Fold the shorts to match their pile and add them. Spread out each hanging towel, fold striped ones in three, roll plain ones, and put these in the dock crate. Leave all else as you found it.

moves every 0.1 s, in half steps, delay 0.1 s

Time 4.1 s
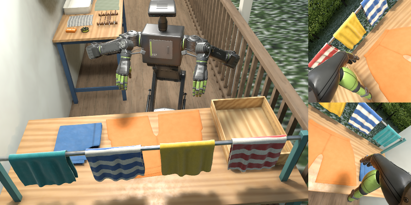C541 R453751586500600499478500403096t515488623i521606624m504606625r487607622l472604602e396732646 L551741555500600499523501597096t515512623i521394624m504394625r487393622l472396602e611735608

B544518452
B549519446
B551520445
B548519447
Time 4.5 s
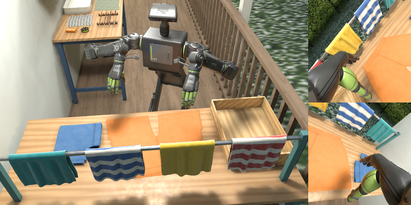C541 R440752573500600500464500407096t515488623i521606624m504606625r487607622l472604602e392732643 L533742528500600500537500593096t515512623i521394624m504394625r487393622l472396602e599735572

B543517452
B534513462
B523509475
B510505488
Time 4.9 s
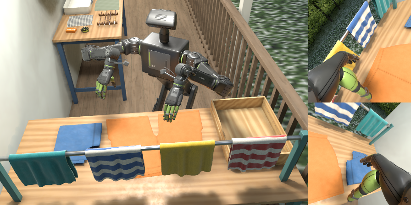C541 R425752565500600500451500413096t515488623i521606624m504606625r487607622l472604602e389731641 L511742508500600500549500587096t515512623i521394624m504394625r487393622l472396602e586735547

hold
hold
hold
hold
